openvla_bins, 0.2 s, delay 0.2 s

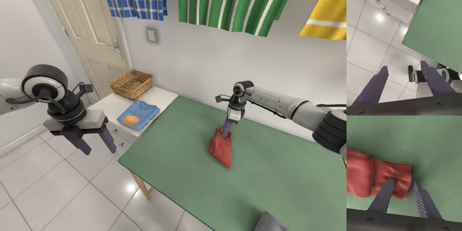R 281 84 691, -3 75 66, 36 -61 71, 46. L -253 118 439, 0 71 71, 100 -5 5, 76. Base. Head 0 45. Camera 1342, 0 -71 -71

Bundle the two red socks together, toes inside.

128 130 126 128 128 126 61 128 128 128 128 128 128 152 128 128 128 128 128
